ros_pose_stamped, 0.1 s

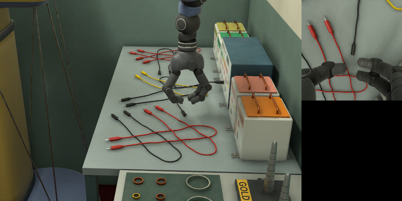R 662 -396 61, 1 -7 -100, 95 32 -1, 19, tips 0 -22 159, 15 20 160, -15 20 160. Base. Camera 604 -1704 682, -4 90 -43, 100 5 0
pose: {position: {x: 0.6618, y: -0.3965, z: 0.0609}, orientation: {x: 0.583, y: 0.812, z: -0.023, w: 0.026}}
gripper: {position: 0.0193}
thumb: {thumb_x: 0.0000, thumb_y: -0.0216, thumb_z: 0.1585}
index: {index_x: 0.0152, index_y: 0.0202, index_z: 0.1601}
middle: {middle_x: -0.0152, middle_y: 0.0203, middle_z: 0.1603}
base: {forward: 0.0000, left: 0.0000, turn_left: 0.000}

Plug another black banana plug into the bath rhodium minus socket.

pose: {position: {x: 0.6621, y: -0.4016, z: 0.0582}, orientation: {x: 0.583, y: 0.811, z: -0.024, w: 0.028}}
thumb: {thumb_x: 0.0000, thumb_y: -0.0223, thumb_z: 0.1590}
index: {index_x: 0.0152, index_y: 0.0205, index_z: 0.1603}
middle: {middle_x: -0.0152, middle_y: 0.0208, middle_z: 0.1610}
